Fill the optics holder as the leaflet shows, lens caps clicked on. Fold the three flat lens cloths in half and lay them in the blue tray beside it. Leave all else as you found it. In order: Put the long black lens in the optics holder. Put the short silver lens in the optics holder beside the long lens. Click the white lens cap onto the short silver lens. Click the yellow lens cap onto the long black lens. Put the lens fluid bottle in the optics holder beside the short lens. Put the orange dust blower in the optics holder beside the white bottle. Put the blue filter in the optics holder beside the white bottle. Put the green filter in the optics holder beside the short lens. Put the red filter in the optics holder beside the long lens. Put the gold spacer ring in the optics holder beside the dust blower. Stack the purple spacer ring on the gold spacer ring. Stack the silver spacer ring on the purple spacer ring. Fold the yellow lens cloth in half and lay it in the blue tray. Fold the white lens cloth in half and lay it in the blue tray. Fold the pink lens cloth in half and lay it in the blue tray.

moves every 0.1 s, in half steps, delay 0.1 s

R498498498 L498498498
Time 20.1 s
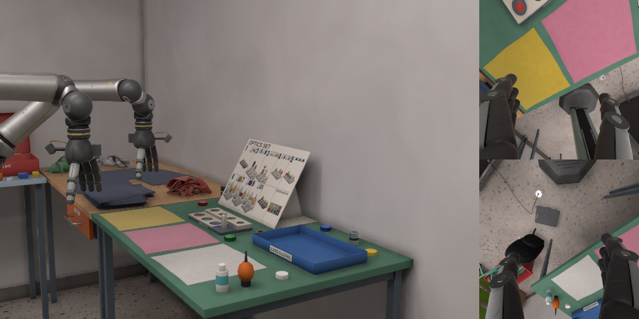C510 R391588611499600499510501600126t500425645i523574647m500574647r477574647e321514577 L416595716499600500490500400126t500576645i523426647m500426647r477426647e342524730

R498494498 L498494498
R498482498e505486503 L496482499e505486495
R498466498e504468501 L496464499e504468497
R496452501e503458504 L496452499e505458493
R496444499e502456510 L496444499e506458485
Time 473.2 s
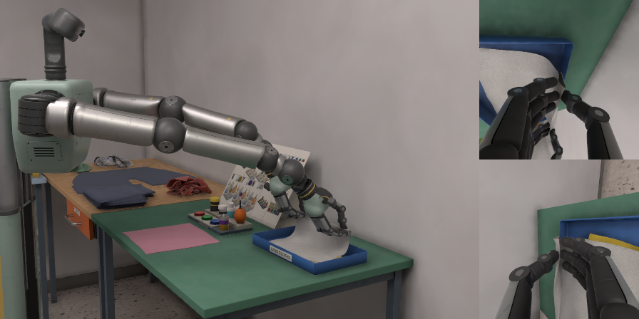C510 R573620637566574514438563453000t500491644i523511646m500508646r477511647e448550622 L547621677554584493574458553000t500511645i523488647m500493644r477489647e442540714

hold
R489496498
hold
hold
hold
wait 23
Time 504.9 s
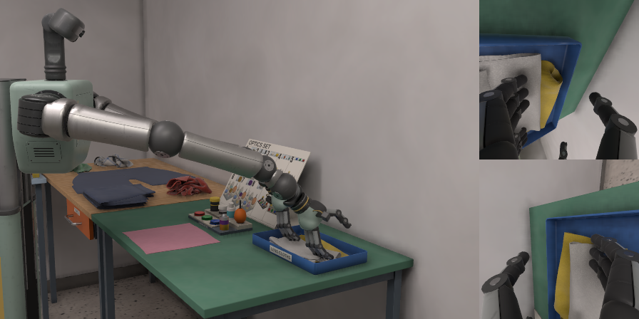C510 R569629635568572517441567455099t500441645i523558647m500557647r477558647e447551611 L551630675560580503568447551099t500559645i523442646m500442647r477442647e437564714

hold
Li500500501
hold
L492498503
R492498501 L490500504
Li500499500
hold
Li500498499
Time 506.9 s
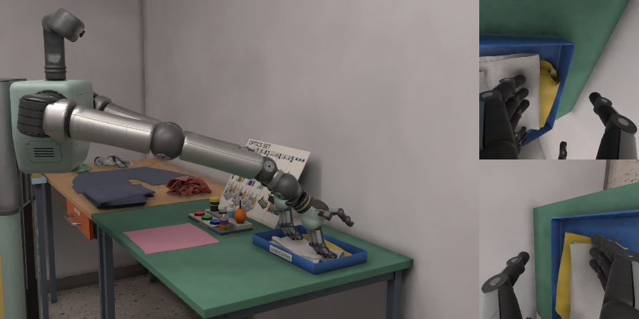C510 R571628636570570517442568455099t500441645i523558647m500557647r477559647e447553616 L553630677562579503567446551099t500559645i523441647m500442647r477442647e437562712

Rr500500499 Li500501500
Li500501500
R490496500 Li500501500
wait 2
Rr500500501
hold
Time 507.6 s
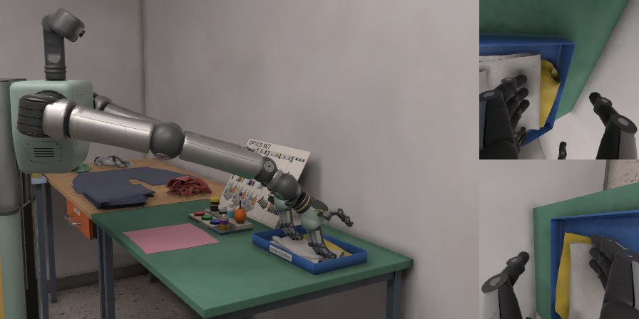C510 R571628636570570517442568455099t500441645i523558647m500557647r477558647e447553614 L553630677562578503567446551099t500559645i523442647m500442647r477442647e437562712

R492494501 Li500501500
R492492499 L490492504
R492490499 L488488502500500500500
R489492498499500504500 L482490499500500502500
R485498494499500508500 L475496494499500504500i500499500
R483502495499500508500 L472502493497500507500
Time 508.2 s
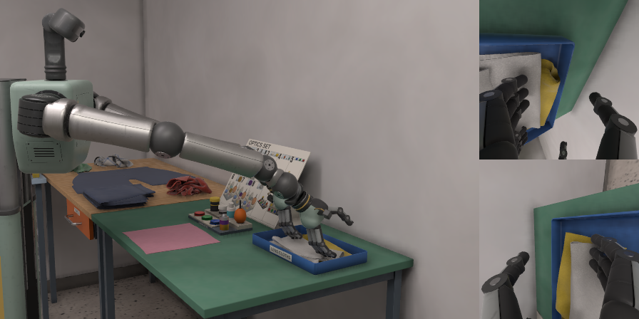C510 R570627636568571516441567455099t500441645i523558647m500557647r477558647e448552614 L551629676561579503567446551100t500559645i523442647m500442647r477442647e437565716

R481502493 L475506494497500507500
R479500494498500502500 L477502494
R476498490 L474500492
R477496494 L476498492
R479496494 L479496494
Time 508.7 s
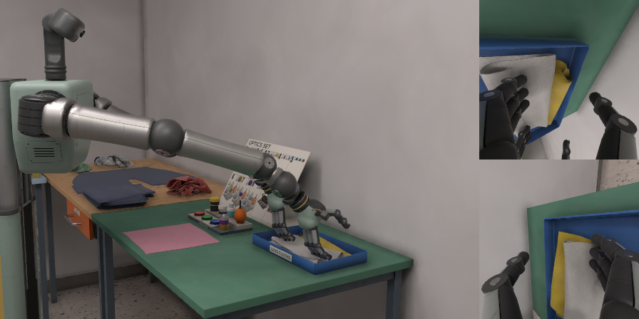C510 R566628633566574516439565454099t500441645i523558647m500557647r477558647e447548606 L545630673558581502569449551100t500560645i523442647m500442647r477442647e436570720

R479498494 L478498492
R480496491 L479498494
L486498498
R492496499 L492498501
R494498503
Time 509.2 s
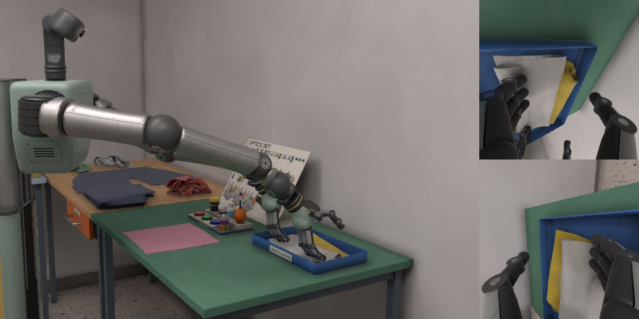C510 R563628631566574516439565454099t500441645i523558647m500557647r477558647e446545600 L542630671558581502569449552100t500560645i523442647m500442647r477442647e435574722

hold
hold
hold
R498498500 L498496500
R498498502 L500496500
hold
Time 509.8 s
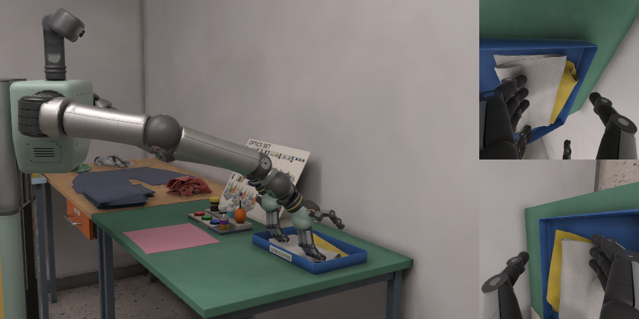C510 R563628632566574516439564454099t500441645i523558647m500557647r477558647e447546600 L542630671558581502569449552100t500560645i523442647m500442647r477442647e435573721

hold
hold
R496494501 L492498501
R494494499498500502500 L490496500
R489494496 L485496496
R485496496497500505500 L483498495
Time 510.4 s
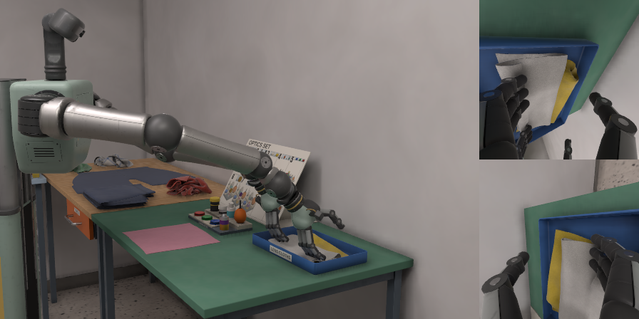C510 R562628631565575515438563454099t500441645i523558647m500557647r477558647e447545600 L541629670558581502569449552100t500560645i523442647m500442647r477442647e435574722

R485498494497502507500 L481498493
R487498496497502507500 L483498495
R489498498 L489498498
hold
R496498501
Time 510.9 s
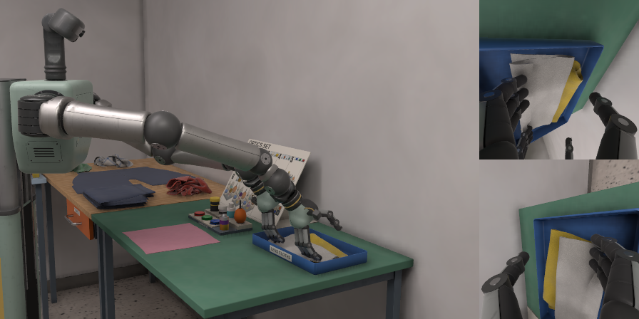C510 R560628630562577513435560453099t500441645i523558647m500557647r477558647e447544600 L538630669558581502569449552100t500560645i523442647m500442647r477442647e434576722

hold
hold
L496496503
R501490504 L496488503498502502500
R505484507500498498500 L501480504497502505500
R514474512501498496500 L507472507497500507500
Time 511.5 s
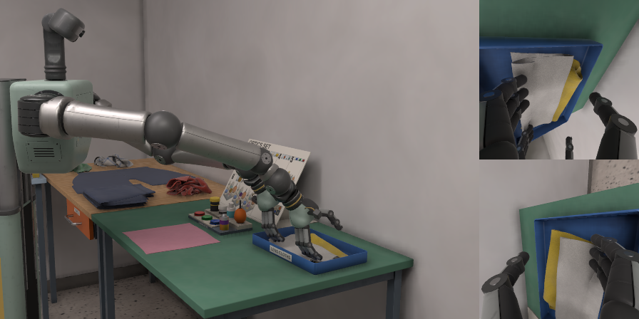C510 R561627630562577514436560453099t500441645i523558647m500557647r477558647e447543601 L538628669557582500570451551100t500560645i523442647m500442647r477442647e434575722

R519468515501500496500 L510470508497500507500
R519464515 L510470508497502507500
R512468512 L506476509497502505500
R503478508 L501484506
hold
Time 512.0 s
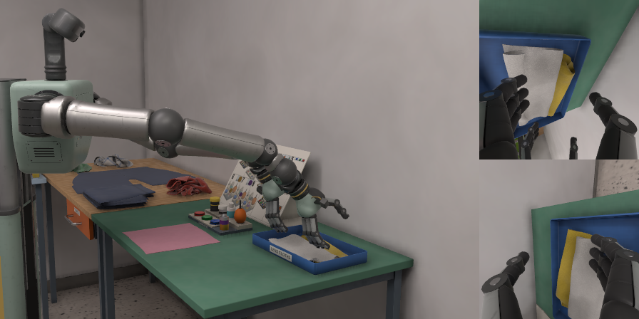C510 R566620633563576514437562453099t500441645i523558647m500557647r477558647e448542607 L541622670553585498573456552100t500560645i523442647m500442647r477442647e437569720

hold
hold
hold
hold
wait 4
Le510472496
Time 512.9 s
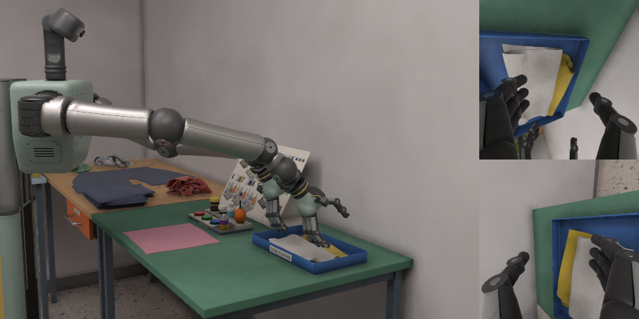C510 R566620633564576514437562453099t500441645i523558647m500557647r477558647e448542607 L541622670553585498573456552100t500560645i523442647m500442647r477442647e437569720

Le515454495
L497496507e515452491
Le512454488
Le509456482
Le506458479
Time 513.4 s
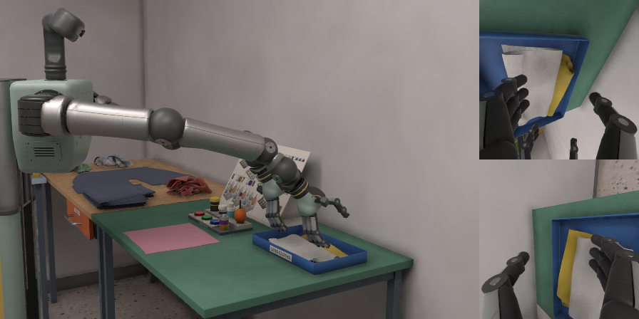C510 R566620633564576514437562453099t500441645i523558647m500557647r477558647e448542607 L541622670553584498573455552100t500560645i523442647m500442647r477442647e440559720

Le504460475
L494494503e502464473
Le499466470
L495496505e495472468
Le495474468
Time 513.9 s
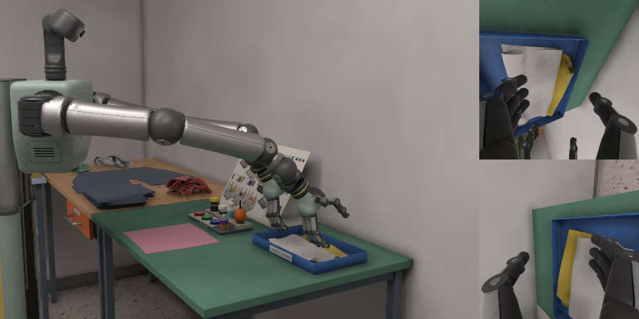C510 R566620633564576514437562453099t500441645i523558647m500557647r477558647e448542607 L541622670553585498573455552100t500560645i523442647m500442647r477442647e441550715

hold
L495496505500498500500e494484466
L493496505e492482463
Le493486471
L492494503
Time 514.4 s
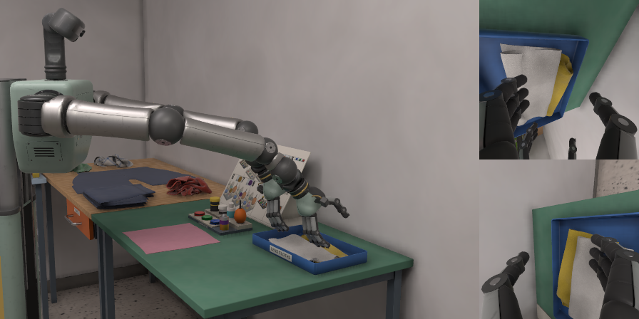C510 R566620633564576514437562453099t500441645i523558647m500557647r477558647e448542607 L542622670553585498573456552100t500560645i523442647m500442647r477442647e440545710

Le494496479
hold
R490494500t500502500i500497500m500498500r500499500 L488494502t500497500i500503500m500502500r500502500e501490496
R478488492501500504500t500506500i500494500m500495500r500495500 L475488496499500504500t500494500i500506500m500506500r500505500
R469480483501500508500t500509500i500491500m500491500r500492500 L464480494501500506500t500491500i500509500m500509500r500508500
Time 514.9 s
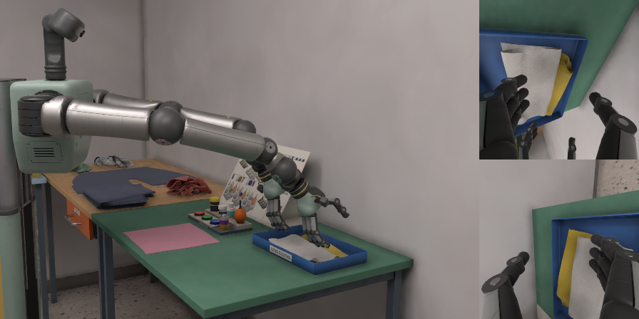C510 R565619633563576514436561453097t500442645i523557647m500557647r477558647e448540604 L541621670553585498573456552097t500558645i523443647m500443647r477443647e440542710

R462476480502500510500t500510500i500489500m500490500r500490500 L458478491501502508500t500490500i500511500m500511500r500510500
R458474481500500510500i500489500m500489500r500489500 L453476488500502510500t500492500i500511500m500511500r500511500
R456476481500500510500t500506500i500489500m500489500r500489500 L453476488500500510500t500494500i500512500m500511500r500511500
R452476482500500512500t500505500i500489500m500488500r500489500 L451476488502502510500t500494500i500512500m500511500r500511500
R450478482500500512500t500506500i500495500m500495500r500489500 L450476490502502510500t500493500i500505500m500505500r500510500
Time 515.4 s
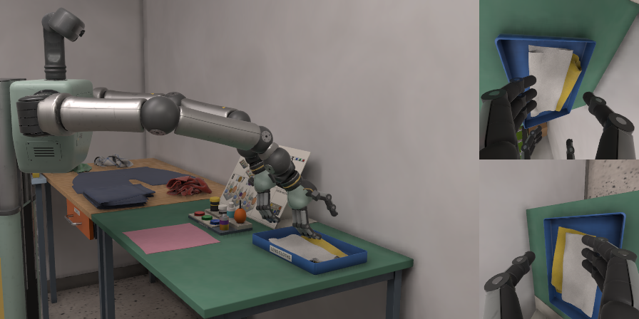C510 R555614627556581514431556454071t500452645i523541647m500541647r477542647e445531592 L530616666546589498577462551071t500548645i523459647m500459647r477458647e442535716

R447478485500500512500t500508500i500495500m500495500r500495500 L446478491500500510500t500492500i500505500m500505500r500505500
R443480489500500514500t500509500i500496500m500496500r500495500 L442480494500500512500t500492500i500504500m500504500r500504500e501480506
R442484496498500514500t500505500i500499500m500499500r500499500e489474484 L441484498500502512500t500500499i500501500m500501500r500502500e503478508
R440490502498500514500t500504499i500496499m500496499r500495499e492478487 L437490501500502512500t500493499i500505499m500505499r500506499
R436494507498500514500t500501500i500499500m500499500r500499500e492482487 L437496509500500512500t500498500i500501500m500502500r500501500
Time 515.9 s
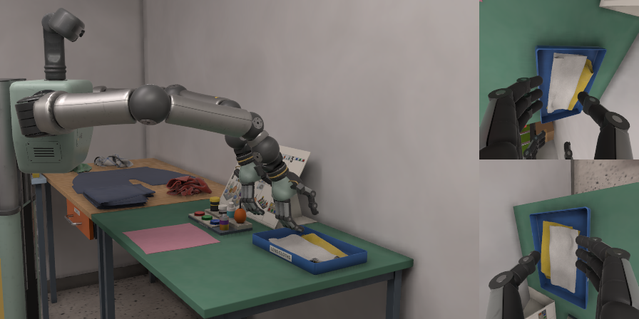C510 R541609624546588514425547454056t500461646i523535647m500535647r477534647e440524582 L515611663537593498581469550057t500540645i523466647m500465647r477466647e443529722

R433498513498500514500t500504500i500499500m500499500 L433498513502500512500t500495500m500501500
R430502516499500516500t500508499i500497500m500497500r500497500 L430500518502500512500t500493499i500503500m500503500r500502500e503488528
R428502520497498517500t500501500i500499500m500499500r500500499 L428500520500500512500t500498500i500499500m500499500r500499500e500472535
R425502525497498517500t500501500r500501500 L427502525500500512500i500499500m500499500e498464535
R424504529496500515500t500499500i500501500m500501500 L426504529500500512500e496464535
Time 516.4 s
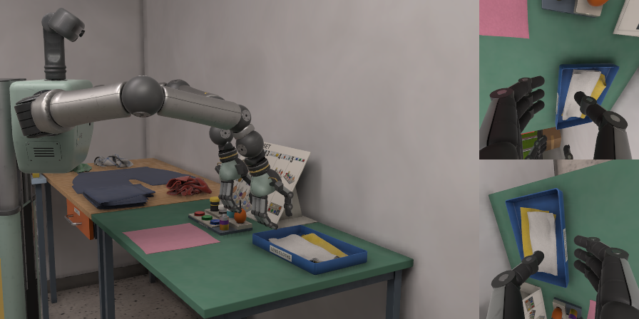C510 R522610627533593512419535453048t500466645i523532646m500532647r477532646e437520578 L497611667527596498584477550048t500534645i523468646m500468646r477468647e443523732

R424506531496500515500r500501500 L425506533500500512500e494462536
R425508533496500515500 L423506536500500512500e491458532
R425510533496500515500 L423506536500500512500e491466532
R425510533496498513500 L427506535500500510500e494484538
R427510535496498513500 L429508537502500510500
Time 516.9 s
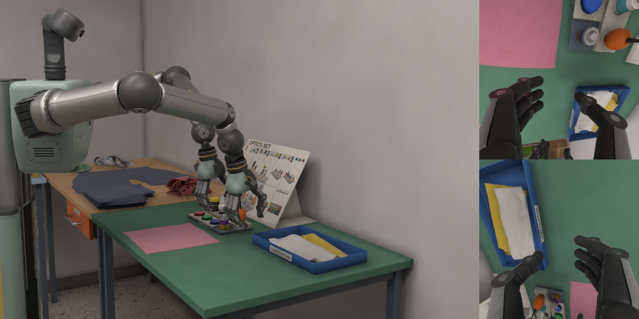C510 R501613635521597509415523452049t500465645i523533646m500533647r477533647e437518578 L477613676517598499586486550050t500534645i523467646m500467646r477467647e441514743

R429510535496500511500 L431510536502500510500
R429512535496500511500 L433510536499500508500
R431512536497500509500 L433512538499500506500
R430514539497500509500 L432514542501500506500
R432516540497500507500e512502522 L434516542501500506500
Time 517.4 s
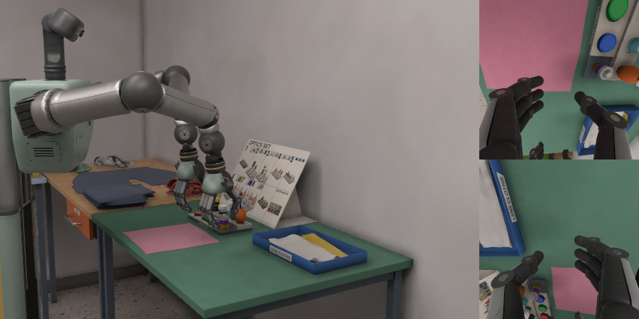C510 R482616644512599506414513451049t500465645i523533646m500533647r477533646e438519580 L458616685511599499586491550050t500534645i523467646m500467646r477467647e440515754

R436516541499500506500 L438518541501500506500
R440518541499500506500 L440520543501500506500
R444520538497500507500 L446520542501500506500e492510536
R450520537 L450522539e493510530
R453520534499498504500 L455522534499500504500
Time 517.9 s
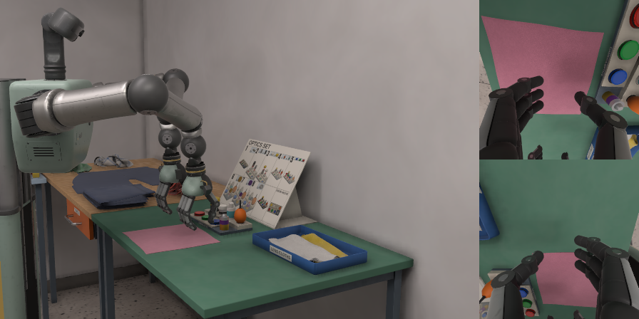C510 R466621654507600503413507451049t500465645i523533646m500533647r477533646e442521587 L442621697506600500587495550050t500534645i523467646m500467646r477467647e438518764

R459522531497500507500 L461524531499500504500
R462524529497500507500 L465524530501500504500
R470524525499500504500 L470526527501500504500
R473528523499500504500 L475530522501500504500
R477532520497500505500 L479532520501500504500
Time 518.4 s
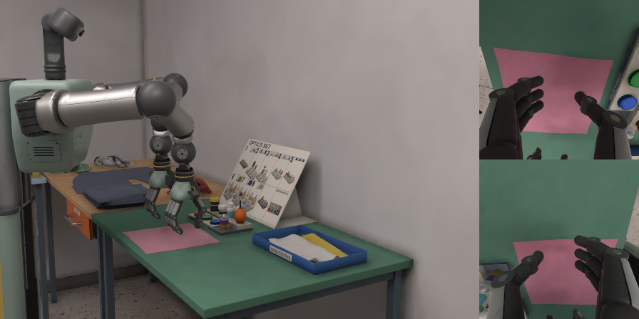C510 R456628662502600501413503450049t500465645i523533646m500533647r477533646e445526596 L433628705502600499587498550050t500534645i523467646m500467646r477467647e436524771

R481534518497500505500 L481532518501500504500
R485532517499500504500 L485532517501500504500
R488524512 L490526512e497528517
R493514505 L493514505e498522511
R496502501500500500500 L496502501500500500500
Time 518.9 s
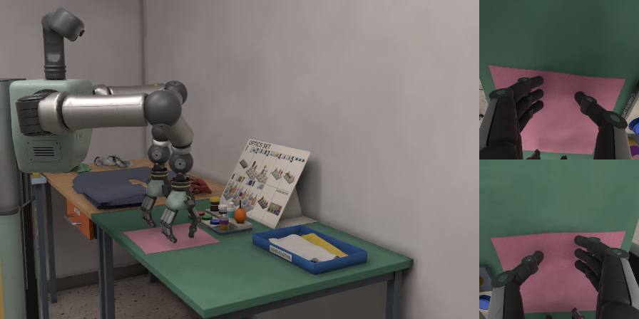C510 R452636666499600499413499450049t500465645i523533646m500533647r477533646e447531601 L429637709499600499587501550050t500534645i523467646m500467646r477467647e436531774

R498498498
hold
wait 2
R500500498 L500498498
R502500498 L501500496
hold
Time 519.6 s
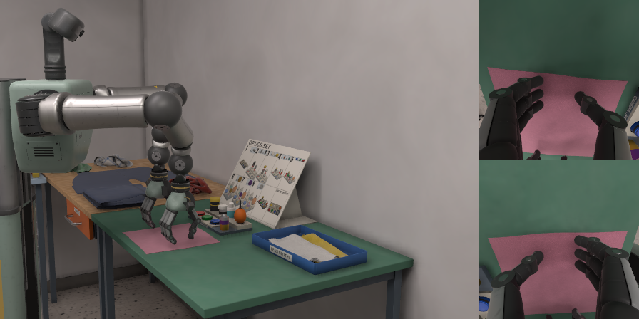C510 R452637666499600499413498450049t500465645i523533646m500533647r477533646e447531601 L429637709499600499587501550050t500534645i523467646m500467646r477467647e436531774

hold
hold
R496508501 L496506499
R496516501 L493514497
R496516501 L493518497
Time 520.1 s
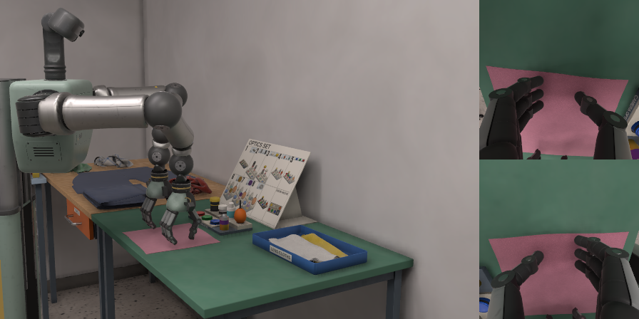C510 R452638666499600499413498450049t500465645i523533646m500533647r477533646e447533601 L429638708499600499587501550050t500534645i523467646m500467646r477467647e436532773

R496512499 L496516499
R496510499 L498510500
R498508500 L498506500
L498506500
hold
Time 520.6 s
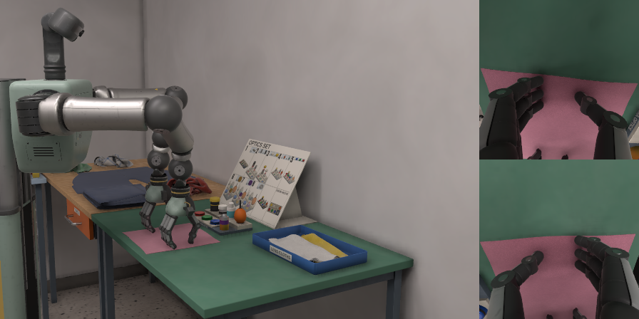C510 R452640666499600499413499450050t500466645i523533646m500533647r477533646e447534602 L428640708499600499587501549050t500535645i523467646m500467646r477468646e436534773

hold
Rt500503500i500497500m500497500r500497500 Lt500497500i500503500m500503500r500503500
Rt500507500i500493500m500493500r500493500 Lt500493500i500506500m500506500r500507500
Rt500510500i500490500m500490500r500490500 L498504500t500490500i500510500m500510500r500510500
Rt500502500i500488500m500488500r500488500 Lt500488500i500511500m500512500r500512500
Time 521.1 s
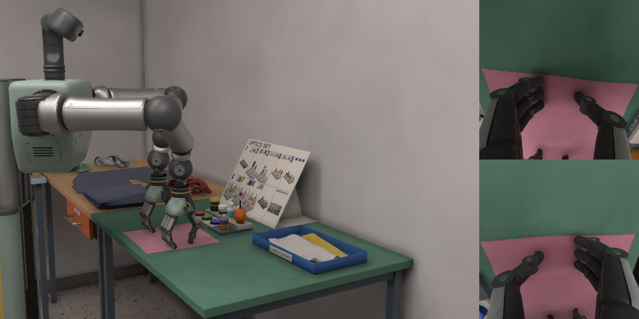C510 R452640667499600500413499450044t500468645i523529646m500529647r477528647e447534602 L428640708499600499587502549042t500531645i523470646m500471646r477470647e436534773

Rt500499500i500488500m500488500r500488500 Lt500488500i500512500m500512500r500500499
Rt500502500i500499500m500499500r500501500 Lt500495499i500504500m500503500r500502499
Rt500512498i500497499m500496499r500499499 L502504502500498500500t500492497i500504499m500503499r500509498
Rt500521494i500493497m500492497r500495497 Lt500484494i500509498m500506498r500513498
Rt500525492i500489497m500488496r500491497 Lt500480492i500513497m500510497r500514498
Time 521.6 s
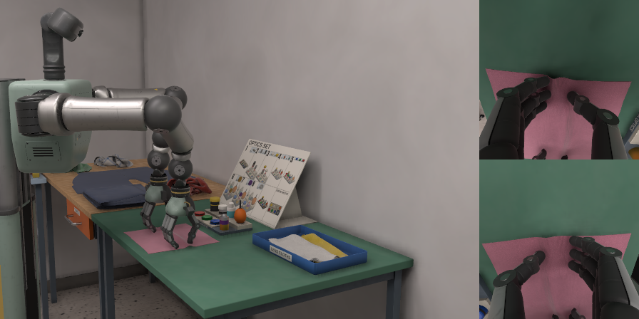C510 R452641666499600499413498450031t500474644i523523646m500523646r477520646e447534602 L428640708498600499587503550019t500518643i523476646m500481646r477478645e436534773

Rt500520493i500489497m500488496r500491497 Lr500510498
R500502500500500500500t500512496i500491498m500490498r500493499 Lt500489496i500512497m500507498r500507498
Rt500507498i500491498m500493499r500494499 Lt500493498i500509498m500506499r500506499
Rt500505500i500493500m500495500r500495500 Li500507499
Rt500505500i500494500m500495500r500495500 Lt500498500
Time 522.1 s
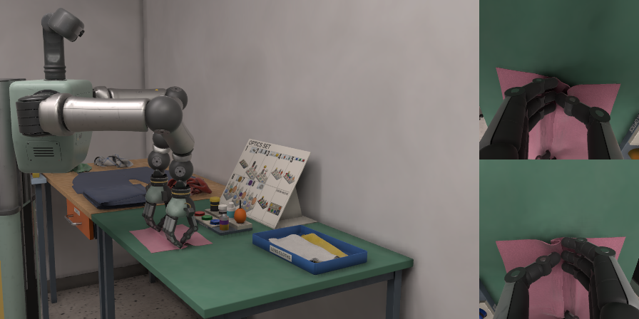C510 R452641667498600499413498450000t500494638i523510643m500510644r477509643e447534602 L428641708498600499587502550000t500502637i523490644m500490644r477490643e436534773

Rt500505499i500495499m500495499r500496499 Lt500502502i500501500m500503500r500500501
Rt500503500i500496499m500495499r500497500 Lt500504504i500499501m500502501r500498502
Rt500500502i500499501m500497500r500500501 Lt500506504i500498502m500501501r500497502
Rt500497503i500502502m500498501r500502502 Lt500506504i500498502m500500501
Rt500496503r500502502
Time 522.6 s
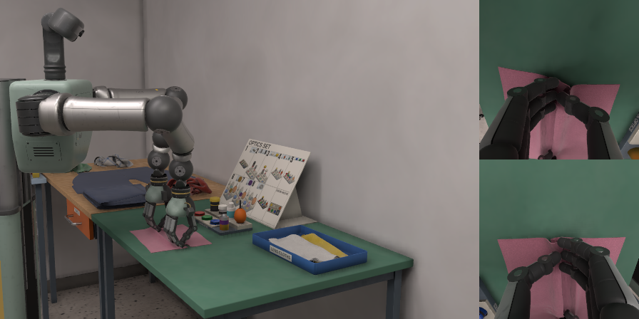C510 R452641667498600499413498450000t500493641i523507644m500509645r477506644e447534602 L428641708499600499587502550000t500506641i523491645m500490645r477488645e436534773

Rt500496503m500499501 Lt500504503i500498501r500499501
Rt500496502i500502501r500501501 Lt500504502
Rt500496502m500500501 Lm500499501r500499501
Rr500501501
Rt500496502
hold
Rt500494502i500503502m500502501r500503501 Lt500505502i500497501m500497501r500497501
Rt500489502i500508502m500508501r500509501 Lt500511502i500492501m500492501r500493501
Rt500485502i500514501m500514501r500515501 Lt500516502i500487501m500487501r500489501
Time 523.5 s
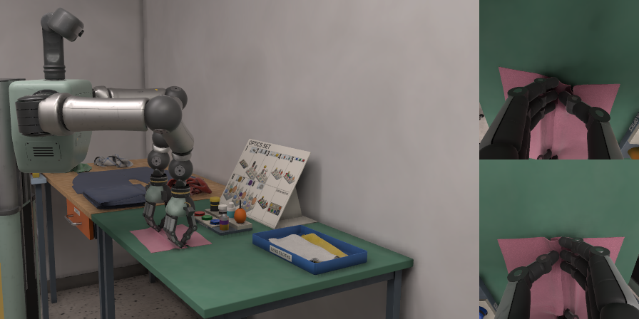C510 R452641666498600499413498450001t500490643i523509646m500509646r477508646e447534602 L428641708499600499587502550001t500509643i523490645m500490646r477488646e436534773

Rt500486502i500515501m500515501r500515501 Lt500516502i500487501m500486501r500488501
Rt500486502i500515501m500514501r500514501 L498504500t500516502i500488501m500487501r500489501
Rt500487502i500511501m500512501r500511501 Lt500514502i500491501m500489501r500491501
Rt500488501i500509500m500510500r500509500 Lt500513501i500493500m500492500r500493500
Rt500490501i500506501r500507500 Lt500512501i500494500m500494500
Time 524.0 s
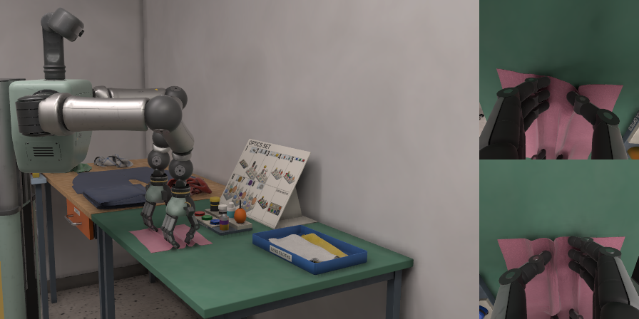C510 R452640667499600499413498450030t500476644i523525646m500525646r477524646e447534602 L428640708499600498587502550030t500523644i523476646m500476646r477476647e436534773

Rt500491501i500504501m500505500 Lt500511502i500495501r500496500
Rt500503500i500499500m500498500r500498500 Lt500505502i500497501m500497501r500498500
Rt500513497i500494499m500492499r500491499 Lt500493499i500503500m500503500r500504499
Rt500521494i500490498m500488498r500487498 Lt500485496i500508499m500508499r500510498
Rt500520493i500489498m500489498r500489498 Lt500481494i500510498m500510498r500512498
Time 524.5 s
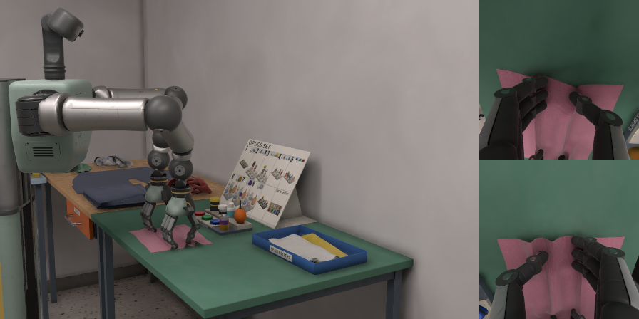C510 R452641667498600499413498450028t500478643i523527646m500524646r477524646e447534602 L428640708499600499587502550030t500523643i523474646m500476646r477475646e436534773

Rt500512496i500489499m500492499 Li500510498
Rt500504500r500496500 Lt500493498m500505499
Rt500499502 Lt500499501i500505500m500502500r500503500
Rt500496503i500494500m500500501r500500501 Lt500503503i500503501m500500501r500501501
Rt500496503i500495500 Lt500505504i500502501m500499502r500499502
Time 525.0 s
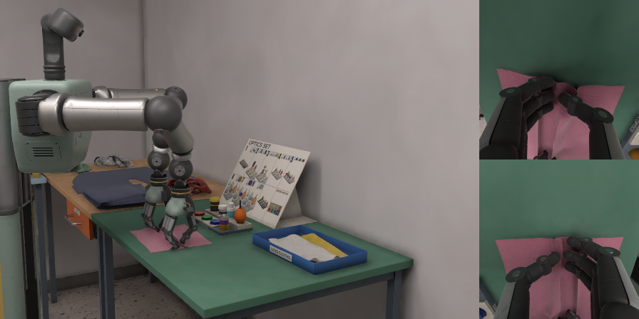C510 R451641666498600499413498450007t500490641i523521646m500515645r477515645e447534602 L428641708498600499587502550007t500510641i523483645m500485645r477485645e436534773

Rt500496503m500501501 Lr500499501
Rt500496502i500496500m500501501r500501501 Lt500503502
Lt500503502i500501501r500499501
Rt500497501
Ri500496500m500501500 Lt500502501m500499501
Rt500498501r500501500
Rt500498501i500497500 Lt500502501
Rt500498501 L500500502
Rm500501501 L500494502
Rt500497501r500501501 L498486500
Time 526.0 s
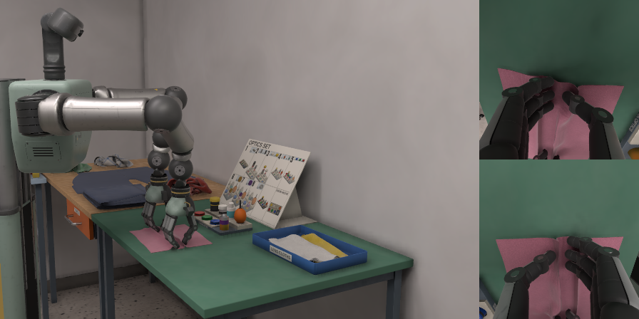C510 R451641666498600499413498450013t500486644i523521646m500517646r477516646e447534602 L428640708498600499587502550012t500515644i523483646m500485646r477485646e436534773

L498480498
L498476500t500504500i500499500m500498500r500498500
R502504502 L498478500t500507500i500495500m500495500r500494500
R507504505 L500482498t500510500i500492500m500491500r500491500
R511504506e501498508 L500488498
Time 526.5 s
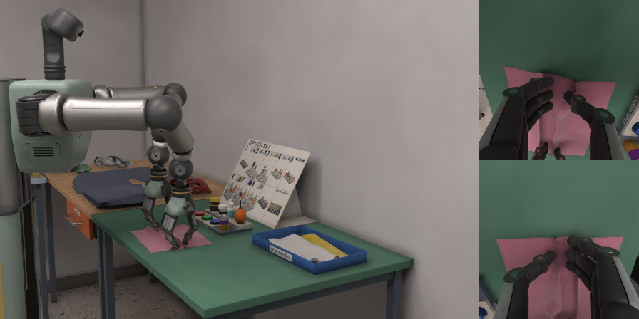C510 R452640667498600499413497450015t500485644i523522647m500518647r477517647e447534603 L428635708499600499587502550020t500519645i523481646m500482646r477481646e435531774

R514504508 L500492500
R514504508
R514504508
R514506508
R514506508
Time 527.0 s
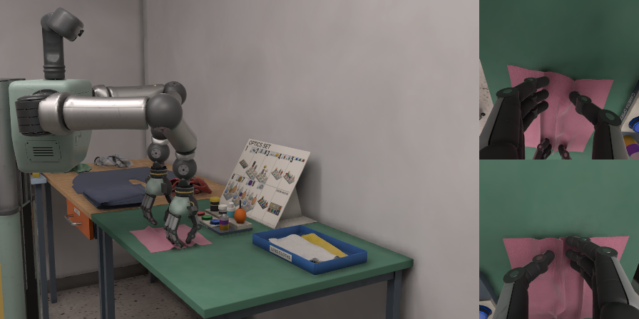C510 R454640668497600499414497450017t500484644i523519646m500518647r477527648e448533605 L428634708499600499587502550033t500526645i523476646m500475646r477476646e435530774

R511506506
hold
R507506503
hold
R505506503
